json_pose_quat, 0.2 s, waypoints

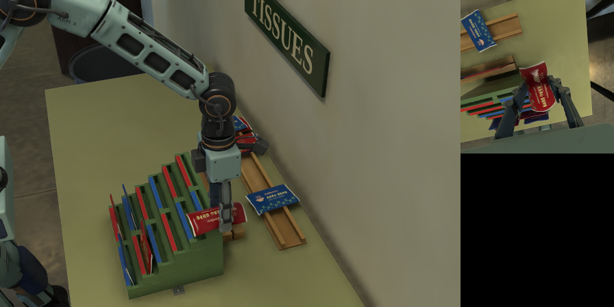R 510 -188 188, 0 -1 -100, 0 -100 1, 55. Base. Camera 274 -968 971, 25 75 -61, 95 -32 -1
{"arm": {"position": [0.510, -0.188, 0.188], "rotation": [0.004, 1.000, -0.001, 0.000], "gripper": 0.055}, "base": [0.000, 0.000, 0.000]}

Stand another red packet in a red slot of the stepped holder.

{"arm": {"position": [0.508, -0.189, 0.185], "rotation": [0.001, 1.000, -0.002, -0.003]}}
